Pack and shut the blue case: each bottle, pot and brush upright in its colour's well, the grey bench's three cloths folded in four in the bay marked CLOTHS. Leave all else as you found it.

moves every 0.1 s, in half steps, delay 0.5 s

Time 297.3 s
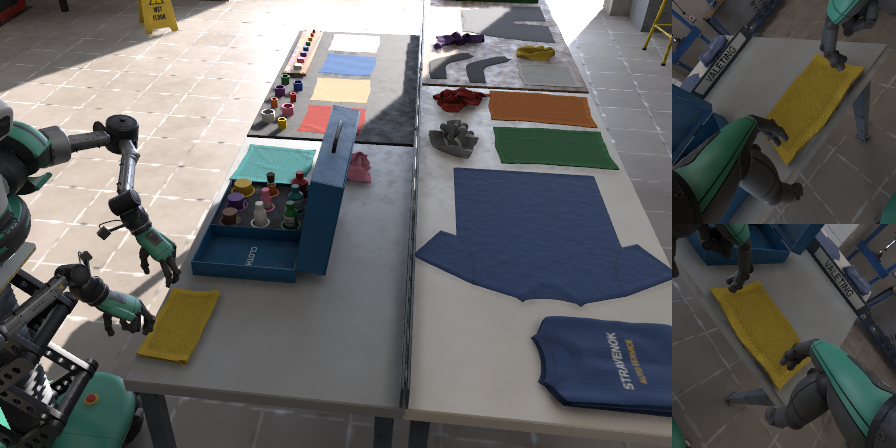C535 R372780538491600497596509526064t515507624i524586625m507587625r490540566l479539559e309731459 L380779586491599504413490548065t515493624i524413626m506413625r490460566l479461559e341720679

R516496515501468493500 L546494480495532498500
R514498515502468495500 L544496481495532498500
R514498515499468494500 L543496478493532499500
R514500515499468494500 L537500476493532499500
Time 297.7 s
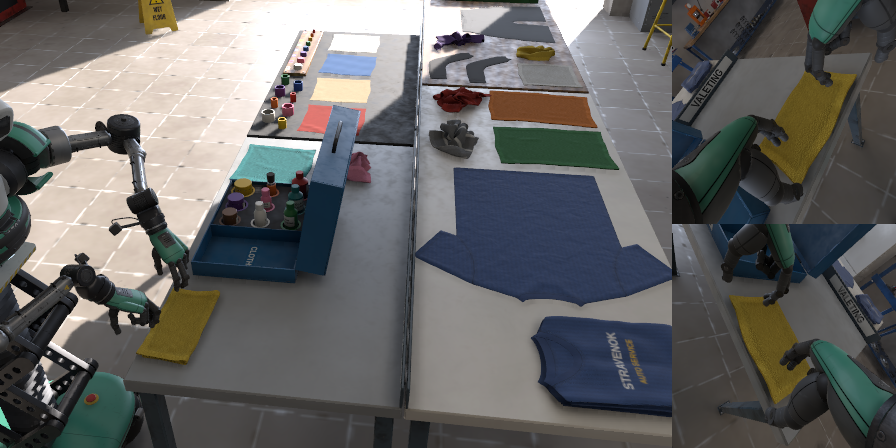C535 R376779541496600495588506547065t515507624i524586625m507587625r490540566l479539559e310730459 L389778583492600503426493566065t515493624i524413626m506413625r490460566l479461559e343719677

R514502520499468494500 L532504474495534498500
R516504524500468496500 L527506472496534500500
R519508526502468495500 L522510467496532502500
R520512528501468493500 L519512465496532502500
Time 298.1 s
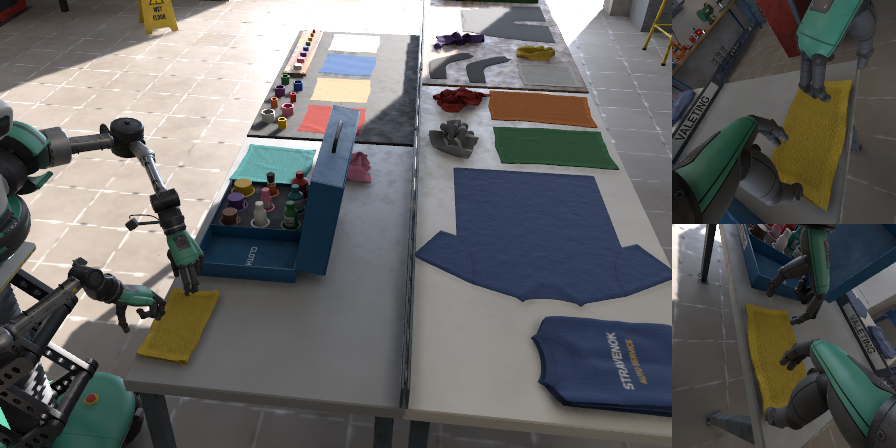C535 R379778545502600495574502567065t515507624i524586625m507587625r490540566l479539559e312729460 L399777578494600501443496582065t515493624i524413626m506413625r490460566l479461559e347719671

R518516529501466493500 L513516463498532501500
R518518529500466496500 L511518462498532501500
R516518528500468496500 L509516463496532502500
R516516528501472493500 L507516463497530504500
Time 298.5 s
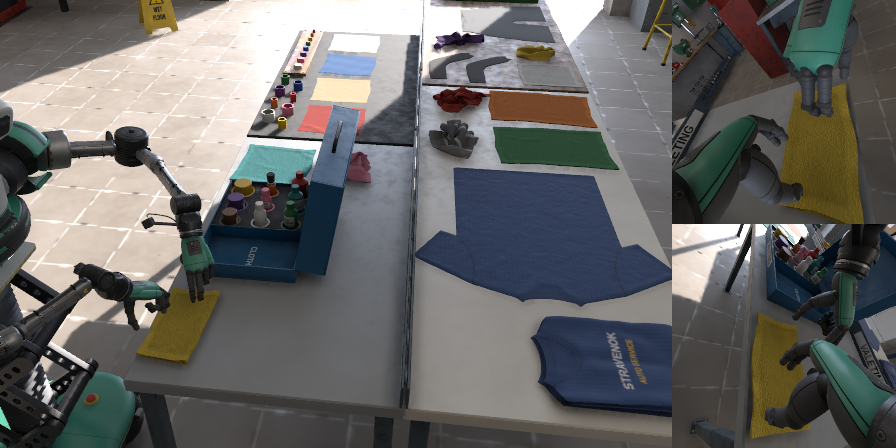C535 R384779550508600495554500584065t515507624i524586625m507587625r490540566l479539559e317730464 L407777572493600498468500595065t515493624i524413626m506413625r490460566l479461559e353724660

R514514524502476495500 L505514469496524502500
R511510519500480496500e518502518 L503512474498520501500
R508506512498484496500 L503508483500514500500
R504504509499490498500 L503504488500510500500
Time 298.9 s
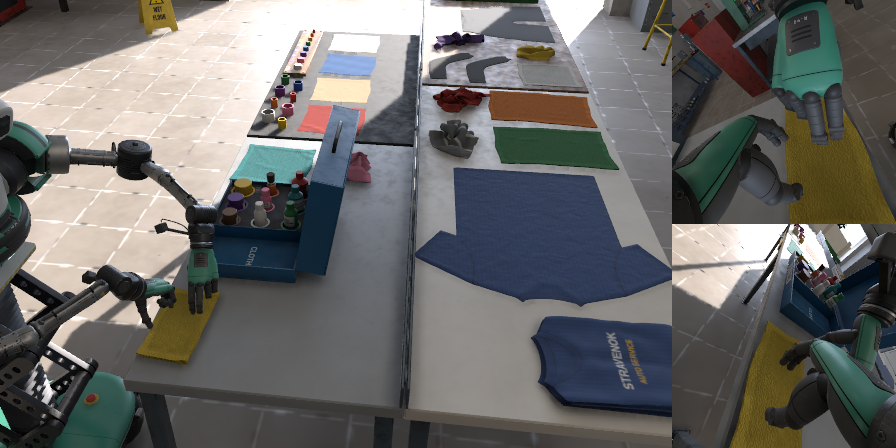C535 R387782555513599498534498594065t515507624i524586625m507587625r490540566l479539559e321732468 L409780564492600498488501599065t515493624i524413626m506413625r490460566l479461559e356727650

hold
hold
hold
hold
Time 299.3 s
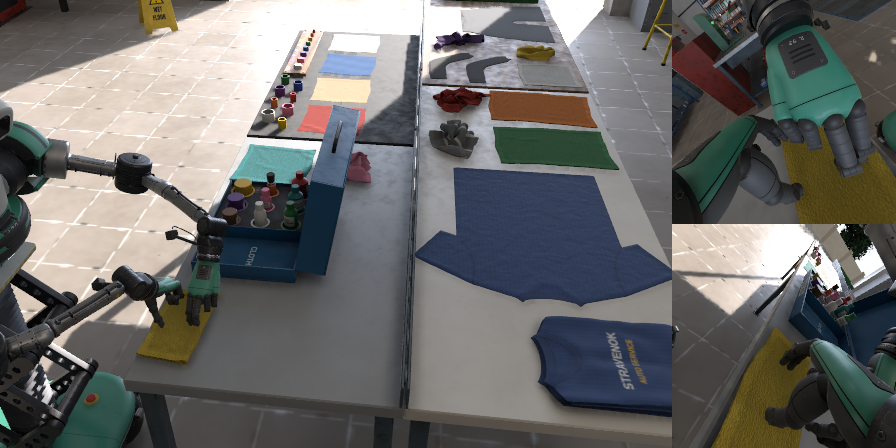C535 R391785561517599501516497599065t515507624i524586625m507587625r490540566l479539559e325734473 L411784558490599498507503600065t515493624i524413626m506413625r490460566l479461559e358729637

R500506500 L499506503e502496504
R500512500 L498512505
R498516501 L499514507
R498516501 L497516508
R498516501 L496516506
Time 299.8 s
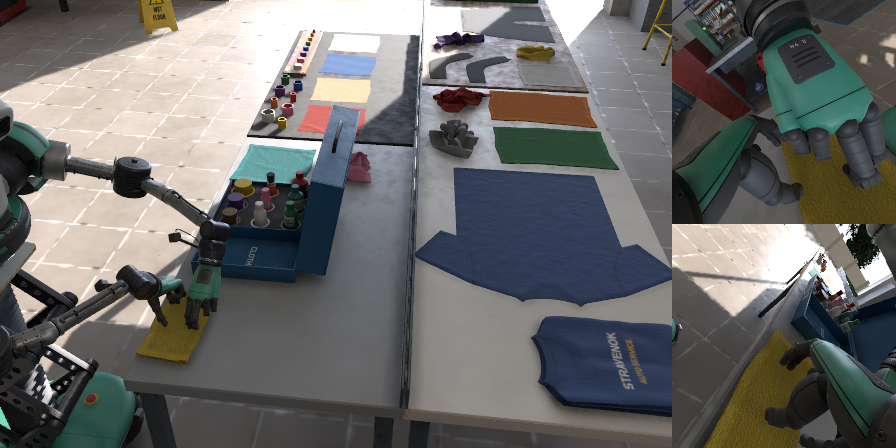C535 R391786562517598501511497599065t515507624i524586625m507587625r490540566l479539559e327734474 L411785556489599499512503599065t515493624i524413626m506413625r490460566l479461559e359729633

R500516500 L497516504
R500514500 L498516501
R500512500 L500516500
R500508500
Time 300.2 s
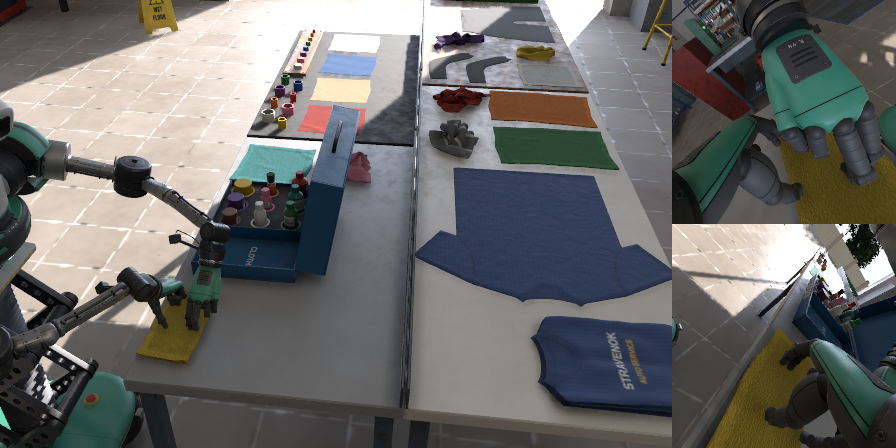C535 R391788562517598501511497599065t515507624i524586625m507587625r490540566l479539559e326735475 L411787557489599499512502599065t515493624i524413626m506413625r490460566l479461559e359729634

L500502500
hold
hold
hold
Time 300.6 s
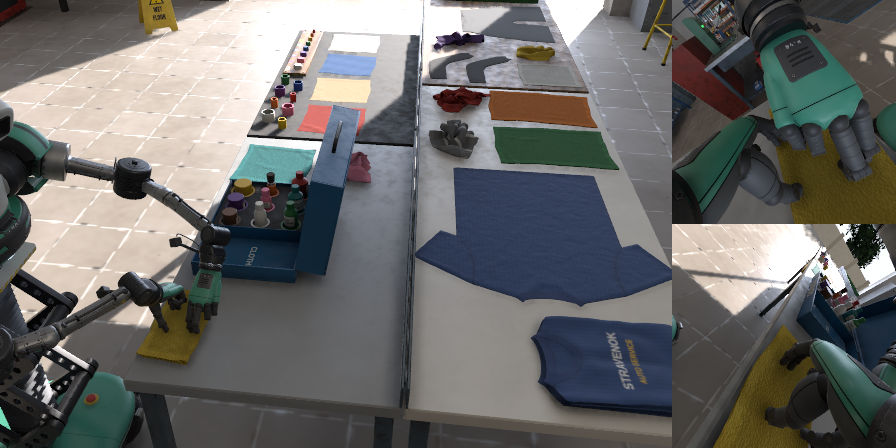C535 R391791562517598501511497599065t515507624i524586625m507587625r490540566l479539559e326737475 L410790558489599499512502599065t515493624i524413626m506413625r490460566l479461559e358731634

R500504500 L500504500
R500506500i500501500 L500506500
L500506500
Rt501500500i500501501 Lm500500501
Lt500501501
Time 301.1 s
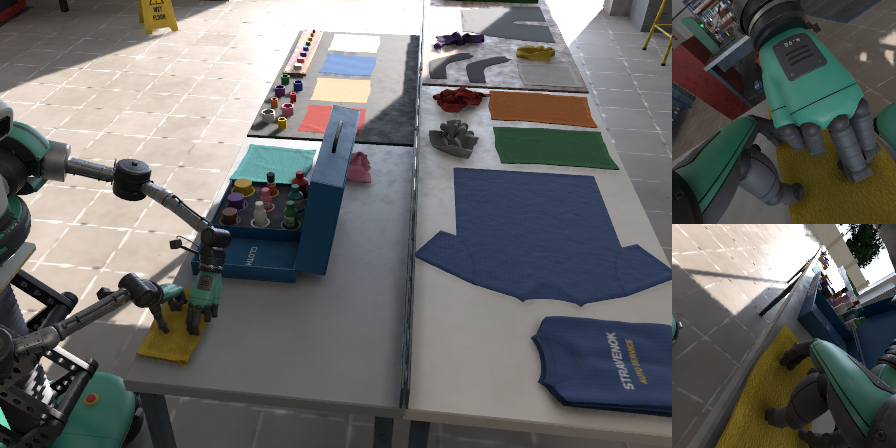C535 R391792562518598501511497599065t515507624i524586625m507587625r490540566l479539559e326737475 L410791558489599499512502599065t515493624i524413626m506413625r490460566l479461559e358732634

hold
Rt500503500i500499500m500497500 Lt500497500i500502499m500503500
Rt500506500i500498499m500495500 Li500504500m500505500
Li500505500m500505500
Rt500506500i500496500m500495500 Lt500496500i500506500m500505500
Rt501505500i500494500m500495500 Lt500495500i500505500m500505500
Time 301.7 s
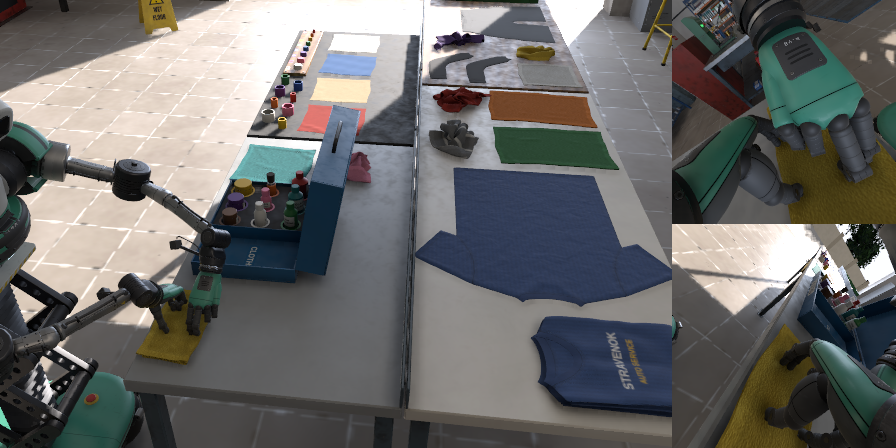C535 R391792562518598501512497599065t515507624i523587626m507587625r490540566l479539559e326737475 L410792558490599499512503599065t515493624i524413626m506414625r490460566l479461559e358732633

Rt501505500m500495500 Li500505500m500505500
Rt501505500i500495500m500495500 Lt500495500i500505500m500505500
Ri500495500m500495500 Lt500495500i500505500m500505500
Rt501504500i500495500m500495500 Lt500495500i500505500m500505500
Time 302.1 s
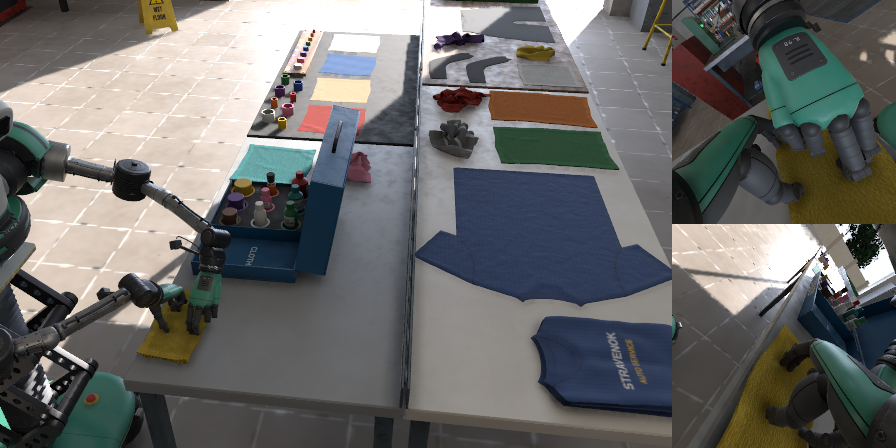C535 R391792562518598501511497599060t514510624i523585625m507583625r490540566l479539559e326737475 L410792558490599499512503599060t515492624i524417625m506417625r490460566l479461559e358732633

Rt501504500i500495500m500495500 Lt500495500i500505500m500505500
Rt501504500i501495500m500495500 Lt500495500i500505500m500505500
Rt501504500i501495500m500495500 Lt500495500i500505500m500505500
Rt500504500i500495500m500494500 Lt500495500i500505500m500505500
